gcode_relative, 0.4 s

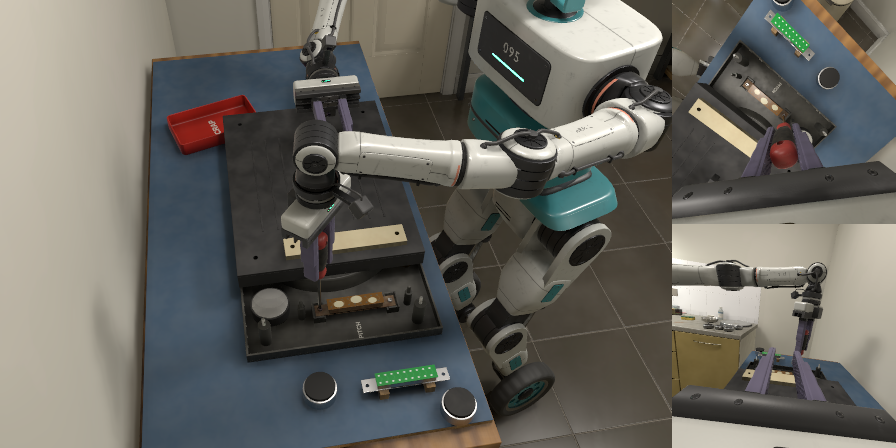R 490 -28 226, 27 96 -5, 96 -27 0, 32. L 626 176 165, 0 0 -100, 83 55 0, 33. Base. Camera 901 808 1020, -30 -61 -74, -90 43 1

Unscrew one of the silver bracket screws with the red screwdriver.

T2 G91 G1 X-0.4 Y0.1 Z8.0 A0.0 B-0.2 C-10.3 S18.5
